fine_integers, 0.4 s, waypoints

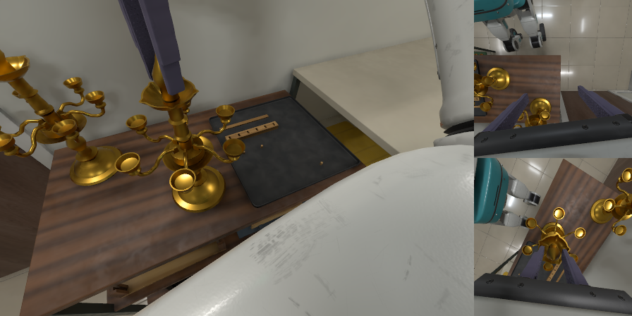R 418 -91 332, 0 0 -100, 98 20 0, 45. L 450 260 324, 0 0 -100, 0 100 0, 128. Base. Head -32 52. Camera 134 -40 476, 53 -33 -78, -53 -85 0
41827,-9121,33164,19883,24304,64,4486,44982,26003,32388,-29,31410,-11,12800,0,0,0,-5585,9006

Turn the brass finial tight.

41823,-9122,33151,6341,30770,37,4486,44984,26022,32360,-29,31411,-9,12800,2,0,-1,-5568,9005
